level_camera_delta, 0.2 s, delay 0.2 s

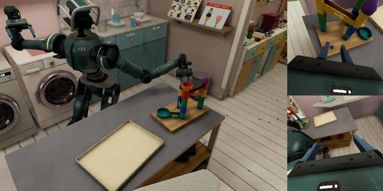R -728 416 1209, 51 55 -66, -77 -5 -63, 110. L 310 759 1217, 9 64 -76, -99 0 -12, 37. Base. Camera 889, 1 57 82, 100 -1 0

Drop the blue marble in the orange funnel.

R500500500 L503528489500500500500 B500500500
